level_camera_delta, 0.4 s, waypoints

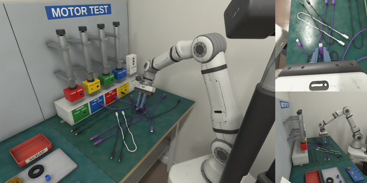R 11 534 786, -29 86 -42, -81 1 58, 14. Base. Camera 616, 0 49 87, 100 0 0

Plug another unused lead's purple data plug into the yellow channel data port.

R483501569501559501486 B500500500
